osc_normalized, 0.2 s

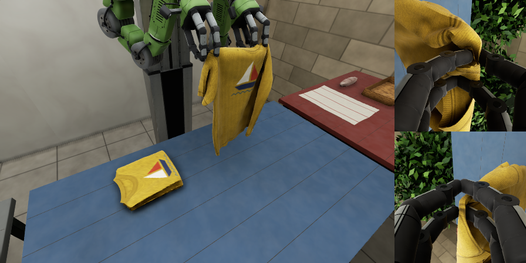R 439 -106 450, 71 0 -71, -71 1 -71, 0, tips 18 -4 147, 18 5 148, -18 8 148, -18 -8 149. L 434 76 438, 71 0 -71, 71 0 71, 0, tips 19 22 145, 18 6 142, -18 -7 148, -18 2 147. Base. Camera 846 -389 612, -63 40 -67, 51 86 2

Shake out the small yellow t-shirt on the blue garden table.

[0.000, 0.000, 0.000, 0.000, 0.000, 0.000, 1.00, 0.000, 0.000, 0.000, 0.000, 0.000, 0.000, 0.000, 0.000, 0.000, 0.000, 0.000, 0.000, 0.000, 0.000, 0.000, 0.000, 0.000, 0.000, 1.00, 0.000, 0.000, 0.000, 0.000, 0.000, 0.000, 0.000, 0.000, 0.000, 0.000, 0.000, 0.000, 0.000, 0.000, 0.000]
